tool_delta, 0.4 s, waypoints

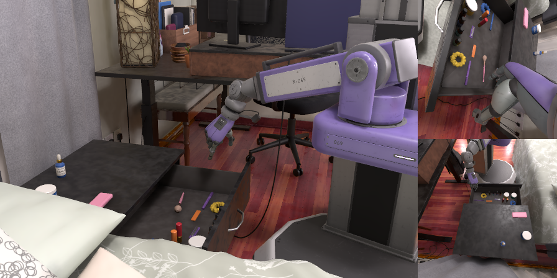R 39 564 1370, 4 87 48, -76 34 -56, 51, tips 16 0 121, 15 96 121, 7 36 87, -9 31 78, -18 32 70. Camera 754, 0 36 93, 100 0 0

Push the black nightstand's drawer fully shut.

R593451496475521461514t499490501i501508498m500500500r500500499l500500500
